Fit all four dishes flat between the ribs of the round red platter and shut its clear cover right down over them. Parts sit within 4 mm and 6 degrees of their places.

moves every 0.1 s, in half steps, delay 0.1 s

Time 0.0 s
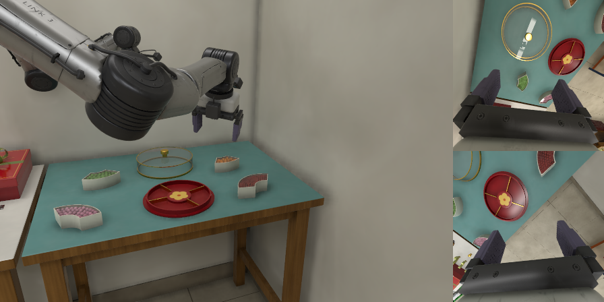C521 R493566457495596526596512473094e464525369 L424556540518598498558487420094e340540540

hold
B501500498
B504500491
B508500482
B512500473
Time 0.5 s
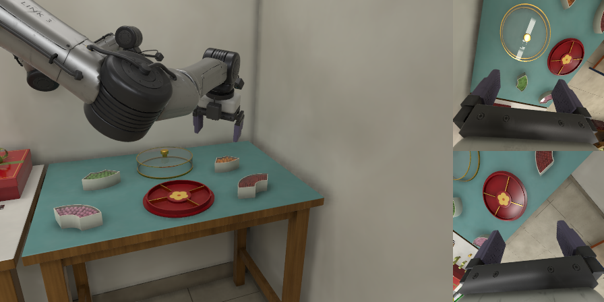C521 R494566455495596526595512471094e464525369 L427556539518598497557488419094e341540540

B517500464
B521501456
B524502448
B528503441
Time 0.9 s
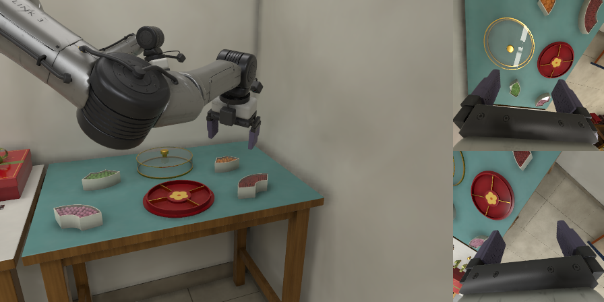C521 R505566442499596526591512460094e464525360 L448556533517598495547488413094e360540544

B531505436
B534507431
B536509426
B538512422
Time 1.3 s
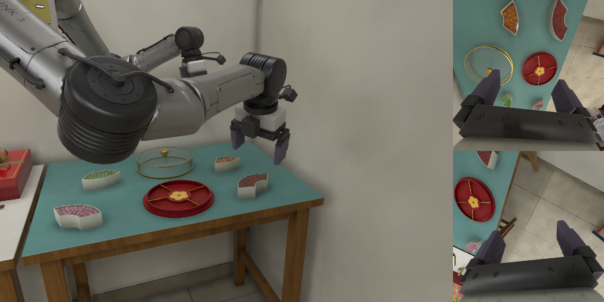C521 R519566419504596526581512443094e463525347 L481556519516598492529488405094e396540547

B538514420
B538517419
B537520419
B536522419
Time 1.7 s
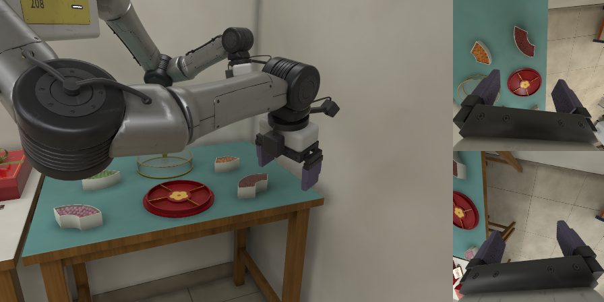C521 R529566391510596525565512425094e458525335 L517556498513598488505488401094e441540545

B534523421
B531524424
B527524428
B523524432
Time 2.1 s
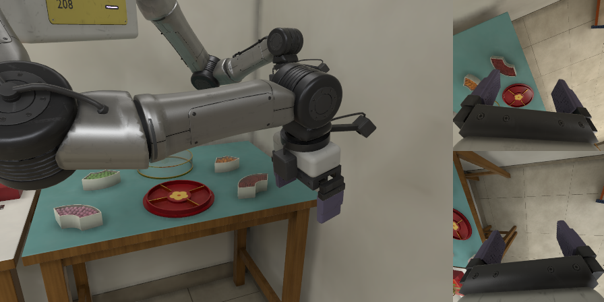C521 R532566367516596521546512412094e449525329 L545556474510598485481488403094e483540537

B520523437
B517520444
B514518451
B511516459
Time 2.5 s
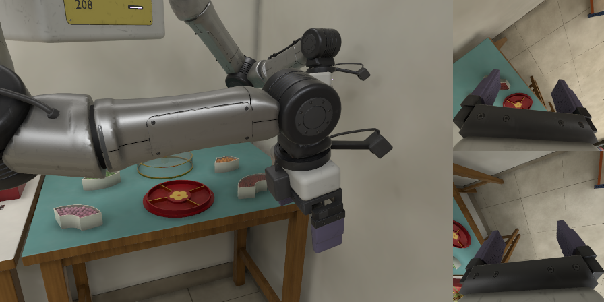C521 R529566353519596519530512406094e440525328 L560556456508598484465488407094e513540526

B508513467
B505510475
B503506484
hold
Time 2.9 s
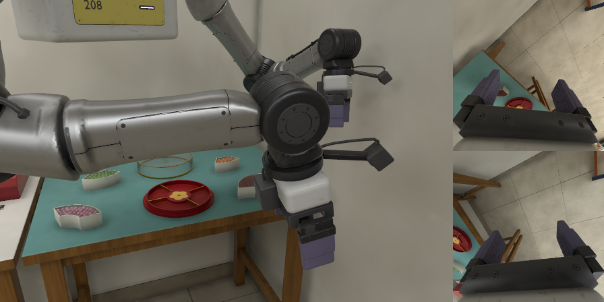C521 R525566344521596516520512403094e434525330 L567556443506598483455488411094e527540519

hold
hold
hold
hold
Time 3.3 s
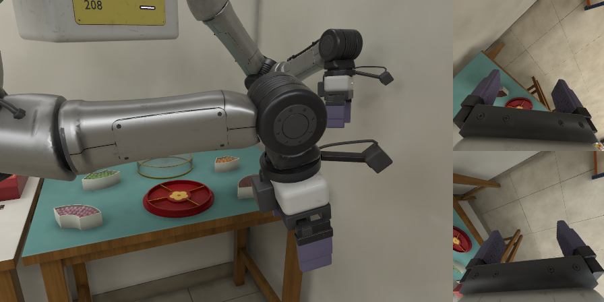C521 R524566344521596516519512403094e433525330 L567556443506598483455488412094e529540518

hold
R500494500e500494500 L500494500e500494500
R500482500e500482500 L500482500e500482500
R500468500e500468500 L500468500e500468500
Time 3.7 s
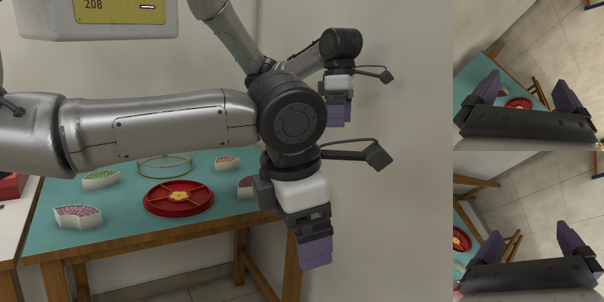C521 R524565344521596516519512403094e433524330 L567555443506598483455487412094e529539518

R500456500e501458498 L500456500e502458501
R500448500e501454498 L500448500e505454498
R500452500e501456498 L500452500e503456499
R500456500e500458500 L500456500e501458498
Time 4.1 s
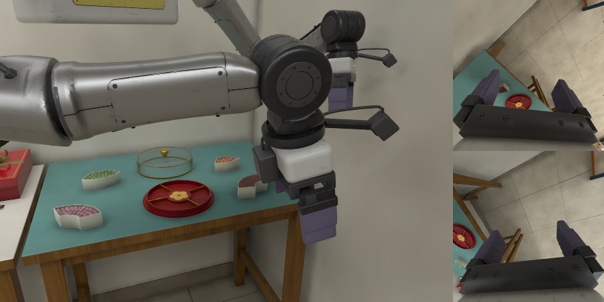C521 R524555344521596516519512403094e433516330 L567544443506598483455487412094e529531518

R500458500e500458500 L500458500e500458500
R500458500e500458500 L500458500e500458500
R500460500e500460500 L500460500e500460500
R500462500e500460500 L500462500e500460500
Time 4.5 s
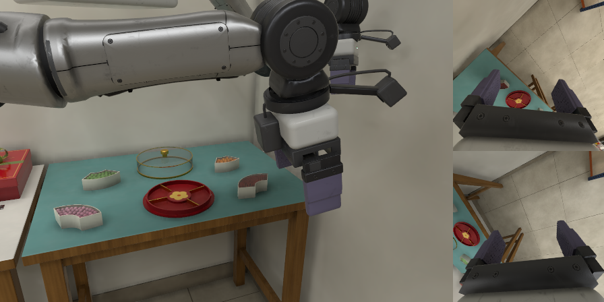C521 R524546344521596516519512403094e433506330 L567535443506598483455487412094e530522518

R500462500e500460500 L500462500e500460500
R500462500e500460500 L500462500e500460500
R500460500e500460500 L500460500e500460500
R500462500e499462502 L500462500e498460499
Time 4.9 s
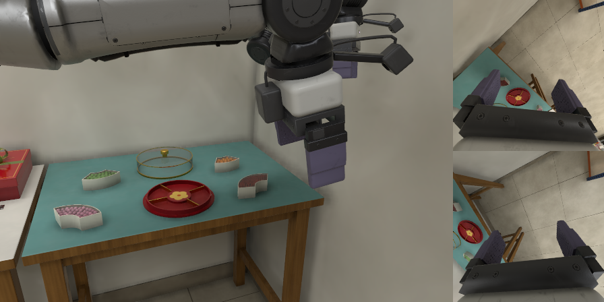C521 R524538344521596516519512403094e433498329 L567528443506598483455487412094e530513518

R500472500e500464504 L500472500e495462502
R500486500e498478504 L500486500e495476502
hold
hold
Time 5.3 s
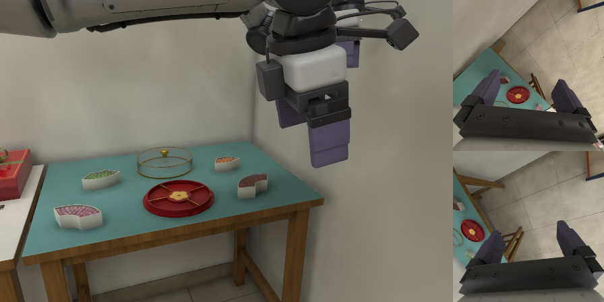C521 R524532344521596516519512403094e433491330 L567522443506598483455487412094e529505518

hold
hold
hold
L500500500
L498506499502498501500
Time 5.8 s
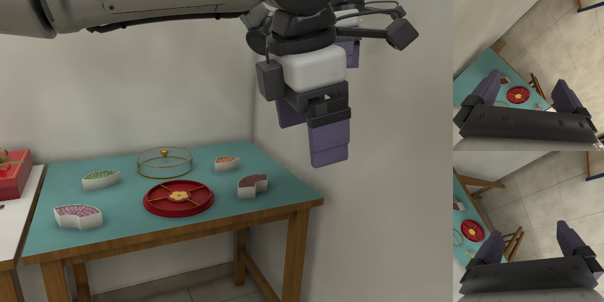C521 R524532344521596516519512403094e433491330 L567522443506598483455487412094e529506518

L496516500504492500500e499500502
L494528499506488501500e500498504
L491538500509484500500e500498504
L487548500510480498500e499498506
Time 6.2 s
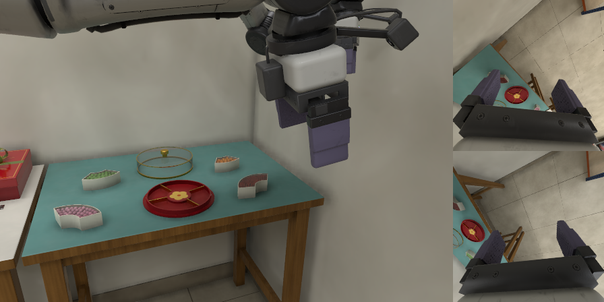C521 R524532344521596516519512403094e433491330 L566526442506599487461490409094e529506518

L481560502513476497500e500496509
L478570509515472496500e500496509
L473578514514470494500e499496511
L468584520515468492500e498496513
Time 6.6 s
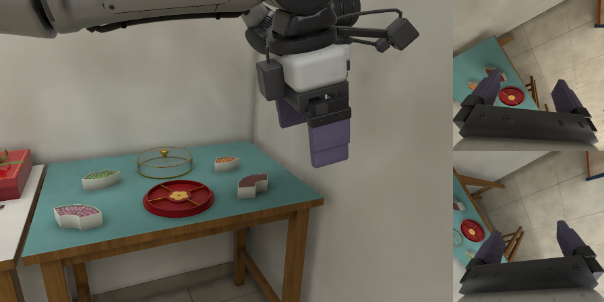C521 R525532344521596516519512403094e433491330 L562540444510599499479501402094e529505520

L464590527517466488500e498494513
L460596536516468486500e497494514
L452600548513468482500e496494516
L448598559512470481500e496494518
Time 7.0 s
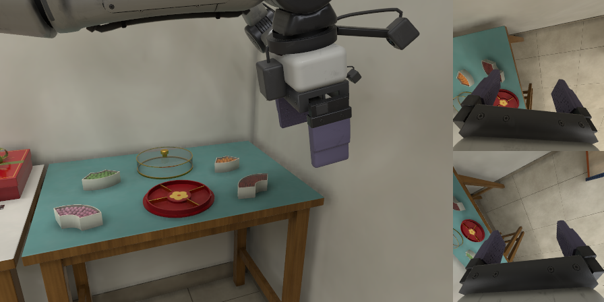C521 R525532344521596516519512403094e433491330 L555558449517598512501512401094e528504522

L446596569511472478500e496492518
L442592581509474478500e496490521
L438588590504478478500e496490521
L436582598502480479500e496490522
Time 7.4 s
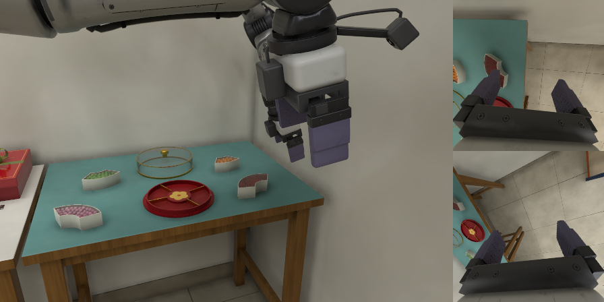C521 R524532344521596516519512403094e433491330 L543579464528593525525518405094e527502526

L437572605499484479500e496488522
L434562610495488482500e496488522
L434554615494490486500e497486523
L435544617492490489500e498486521
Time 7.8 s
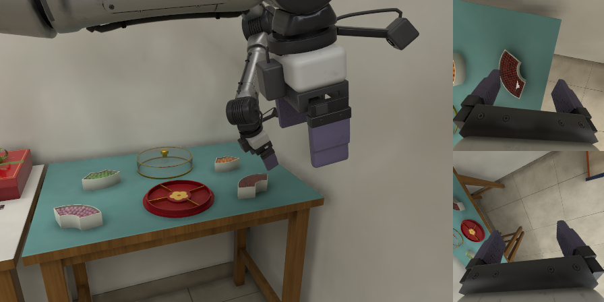C521 R524532344521596516519512403094e433491330 L528596486539587528538513408094e526500531

L441534616493492492500e496486521
L444524613493494496500e496486521
L444518608492494498500e497486519
L449510602493494501500e498486517
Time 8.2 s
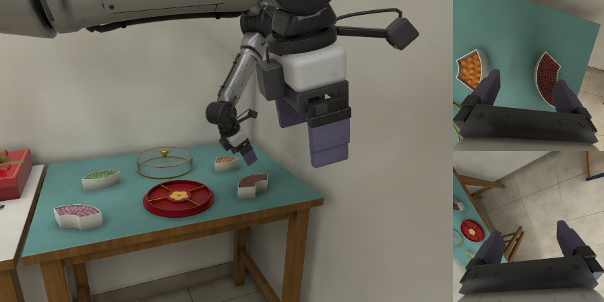C521 R524532344521596516519512403094e433491330 L513604514544586525544504410094e525497536

L456504594494496504500e499488515
L463500584494496504500e500488513
L468496573496496504500e501490512
L472494560497498505500e500492509
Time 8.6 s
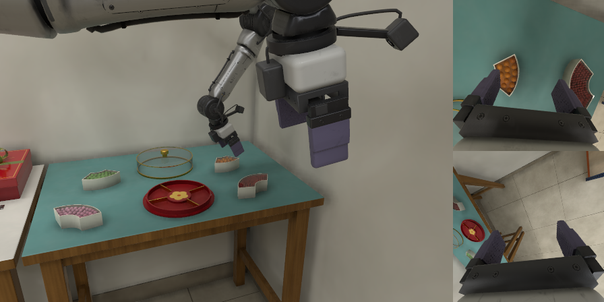C521 R524532344521596516519512403094e433491330 L505605532542588522547500412094e525495539

L480496546498498504500e501494507
L487496531498498504500e500496504
L492498516
hold
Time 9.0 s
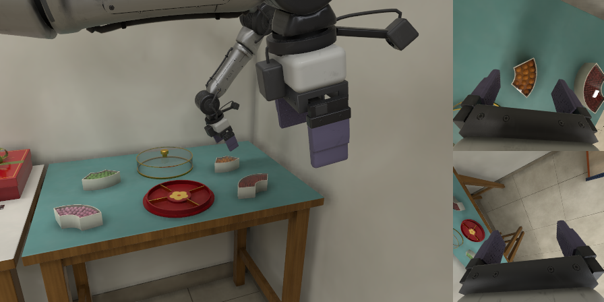C521 R524532344521596516519512403094e433491330 L500604542539590521548500412094e525493541

hold
hold
L501502498500500500486
L500512500
L500524500
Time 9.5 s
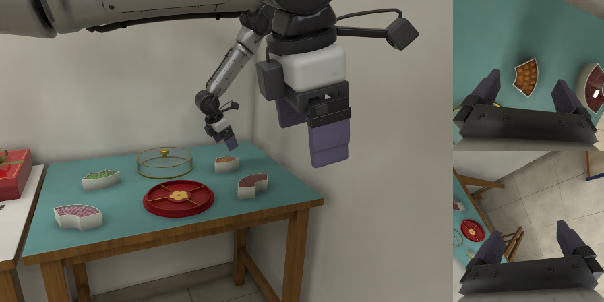C521 R524532344521596516519512403094e433491330 L499604543538590521548500412094e524493541

L498542499501498498500
L496554498
L496558498
L499554502
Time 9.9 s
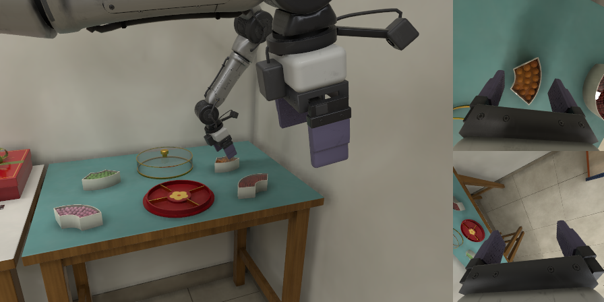C521 R524532344521596516519512403094e433491330 L499612543539590522549500413080e520499538

L500542500
L498528499
L500514500
hold
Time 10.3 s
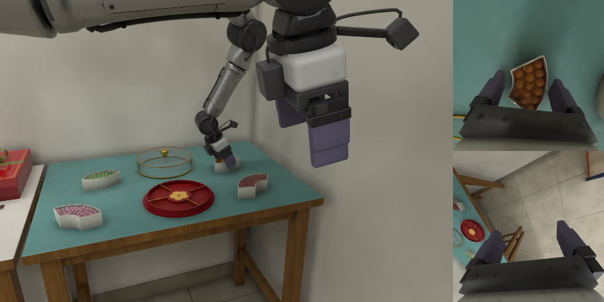C521 R524532344521596516519512403094e433491330 L499622543539590522549500413080e514506534

hold
hold
L500500500500500500477
hold
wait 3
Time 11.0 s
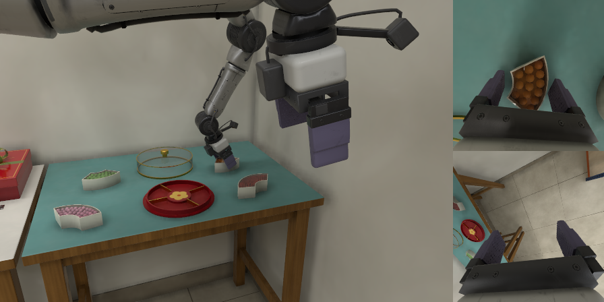C521 R524532344521596516519512403094e433491330 L499622543539590522549500413077e514506534

hold
hold
hold
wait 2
L500496500500494500500
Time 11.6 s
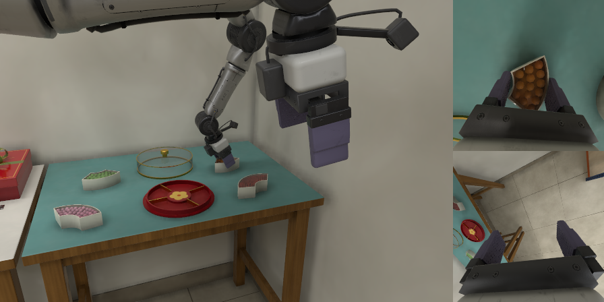C521 R524532344521596516519512403094e433491330 L499622543539590522549500413061e514506534

L498490499500486500500
L497484501500478500500
L497480501500472500500
L494476499500468500500e521482508
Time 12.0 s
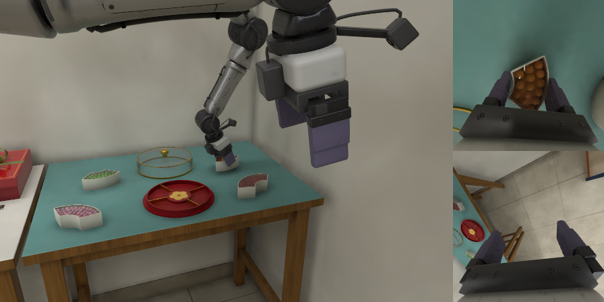C521 R524532344521596516519512403094e433491330 L499621543537590525557500418061e515505535

L493474496500464500500
L492474494500462500500
L488476492500462500500
L485480490500462500500
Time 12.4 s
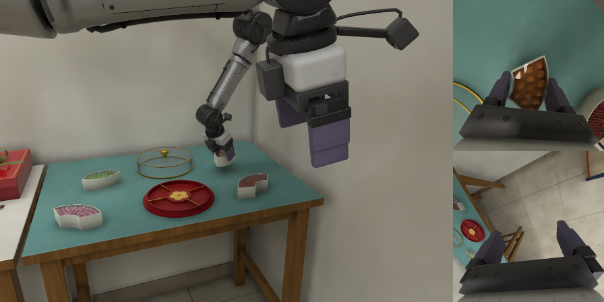C521 R524532344521596516519512403094e433491330 L497614542527590535579500439061e519501537

L484480488500462500500
L485482486500462500500
L483484485500462500500
L481486484500462500500
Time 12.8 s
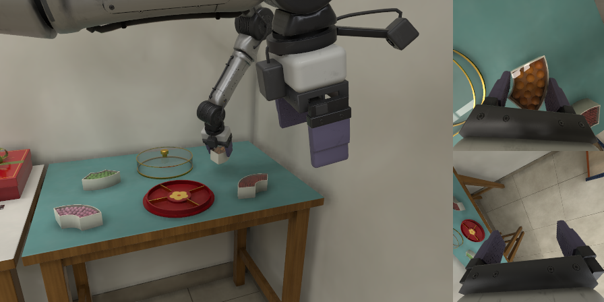C521 R525532344521596516519512403094e433491330 L493610539516590541593500464061e521498539

L481486484500462500500
L481488484500462500500
L480490481500462500500e505496498
L478492480500462500500
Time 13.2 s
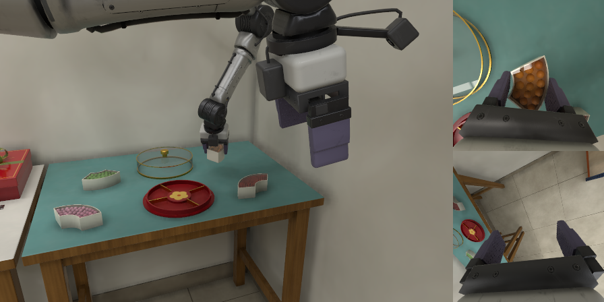C521 R524532344521596516519512403094e433491330 L490608536505590544599500489061e521496541

L479492479500462500500
L478492480499462502500
L478492480500462500500
L478494480500464500500
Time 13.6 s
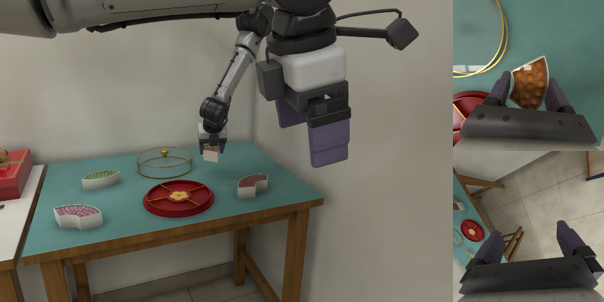C521 R524532344521596516519512403094e433491330 L485606531491590543598500521061e522496541

L477496480500464500500
L479496479500462500500
L479496479500462500500
L479496479500462500500
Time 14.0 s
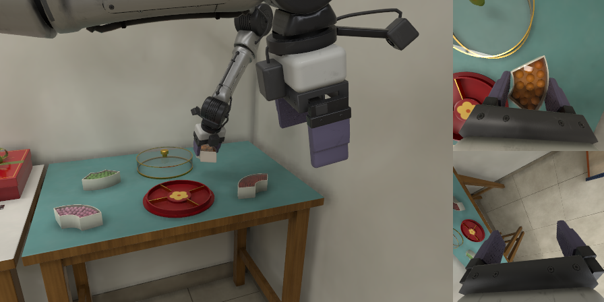C521 R524532344521596516519512403094e433491330 L480605526479590539588500548061e520496542

L480496477499462502500
L478496476499462502500
L479498479500462500500
L479498479500462500500
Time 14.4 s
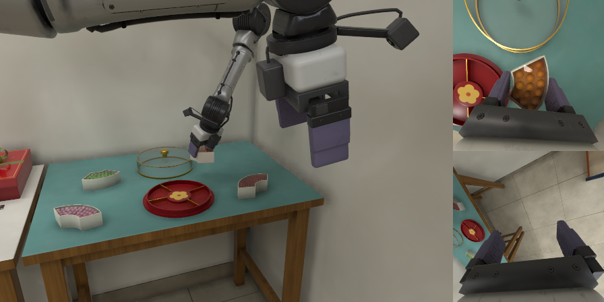C521 R525532344521596516519512403094e433491330 L475604522468590531571500571061e519495543

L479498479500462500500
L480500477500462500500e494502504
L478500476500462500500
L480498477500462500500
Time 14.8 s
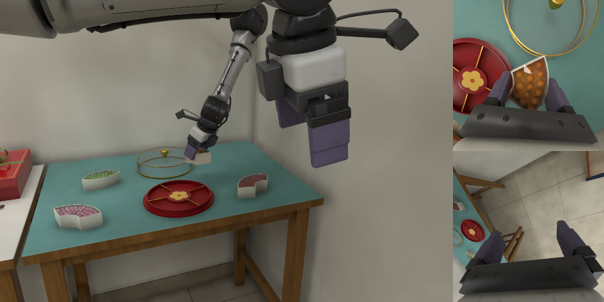C521 R524532344521596516519512403094e433491330 L472604517461589523550500586061e517496545

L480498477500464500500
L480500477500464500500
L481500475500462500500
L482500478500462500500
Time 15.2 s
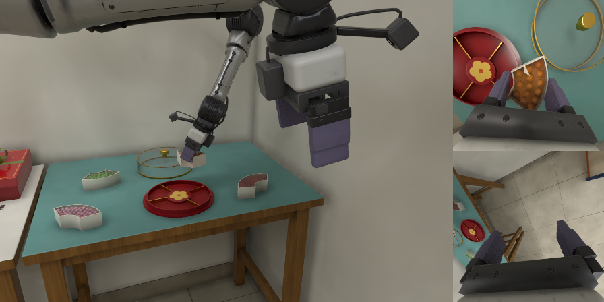C521 R524532344521596516519512403094e433491330 L466604511456589510521500598057e513496546

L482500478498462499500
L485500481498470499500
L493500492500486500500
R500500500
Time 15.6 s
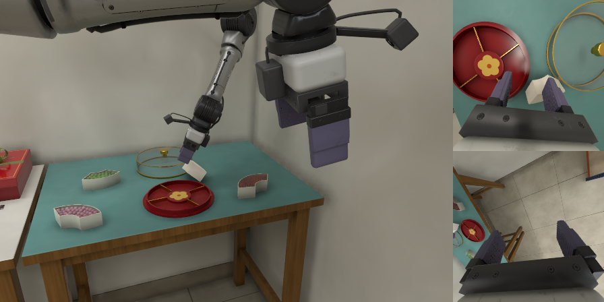C521 R524532344521596516519512403094e433491330 L463604507456590498496500600057e508496549

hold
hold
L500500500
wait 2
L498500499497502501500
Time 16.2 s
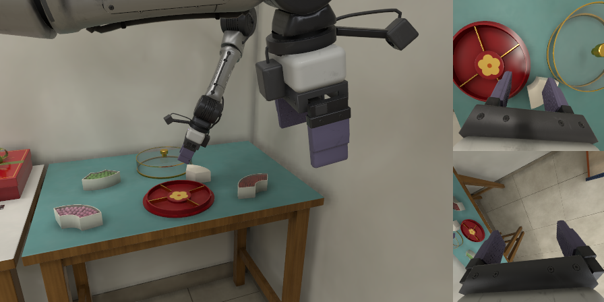C521 R524532344521596516519512403094e433491330 L463604507456590498496500600057e508496549

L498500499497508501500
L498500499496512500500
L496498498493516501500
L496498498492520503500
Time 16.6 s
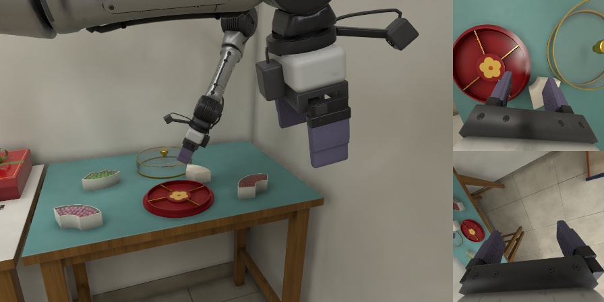C521 R524532344521596516519512403094e433491330 L463604507455589499503503600057e509496548

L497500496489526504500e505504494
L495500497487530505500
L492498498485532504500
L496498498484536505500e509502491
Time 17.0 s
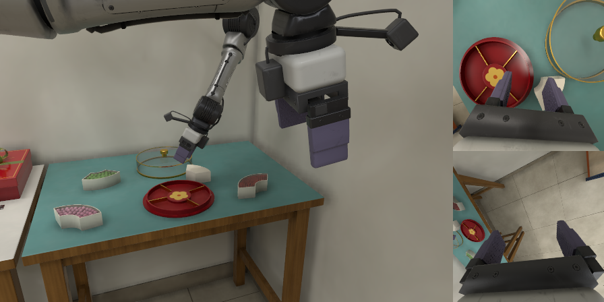C521 R524532344521596516519512403094e433491330 L462604506453588500523512597057e510497547

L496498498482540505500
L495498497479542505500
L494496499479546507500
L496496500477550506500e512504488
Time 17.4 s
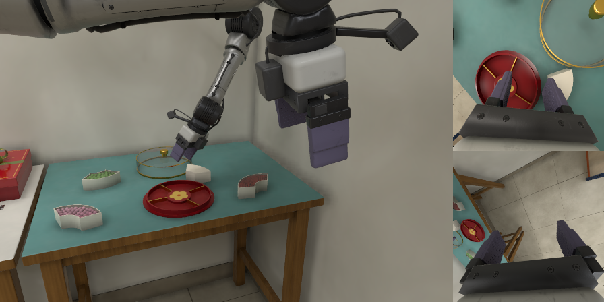C521 R524532344521596516519512403094e433491330 L461603506450587502546525585057e513498545

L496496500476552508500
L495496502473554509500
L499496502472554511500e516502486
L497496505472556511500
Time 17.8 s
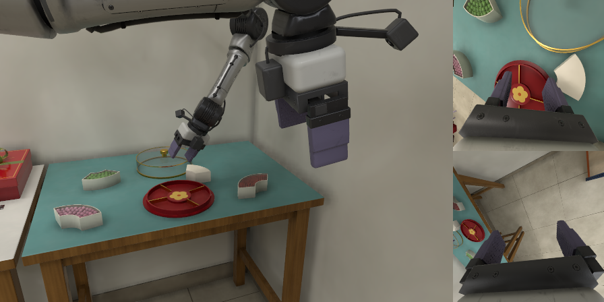C521 R524532344521596516519512403094e433491330 L460602506446584507575544550057e517499541

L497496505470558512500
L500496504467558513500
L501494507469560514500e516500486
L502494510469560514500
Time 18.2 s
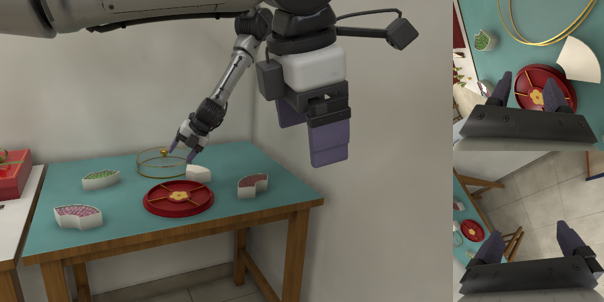C521 R524532344521596516519512403094e433491330 L460601507443581511582557503057e521499538

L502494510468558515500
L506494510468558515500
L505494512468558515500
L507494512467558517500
